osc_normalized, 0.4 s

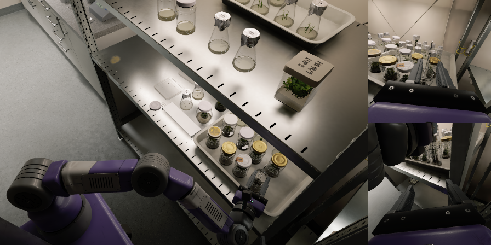R 451 -295 67, 71 64 -31, 67 -74 -1, 80. L 598 -193 160, 95 31 -7, 31 -95 0, 35. Camera 161 -309 952, 39 47 -79, 77 -64 1

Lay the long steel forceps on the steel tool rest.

[0.000, 0.000, 0.000, 0.000, 0.000, 0.000, -0.70, 0.089, 0.053, -0.011, -0.005, 0.003, 0.000, 0.45]
